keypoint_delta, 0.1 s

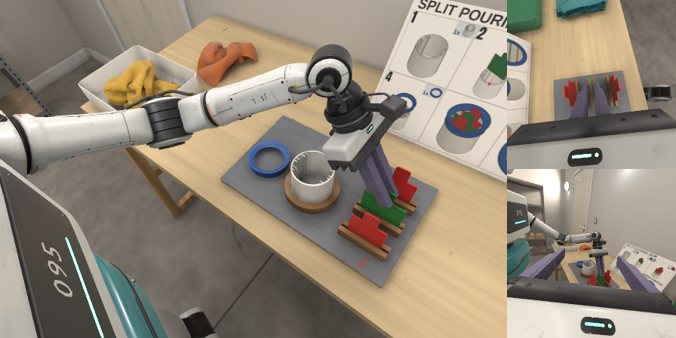R 173 261 -14, -31 7 95, 95 -1 32, 128. L 181 510 291, 41 85 -34, -64 0 -77, 14. Base. Camera 1424, -10 80 59, 99 12 0

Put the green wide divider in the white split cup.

L500500500509500510491500489 B500500500
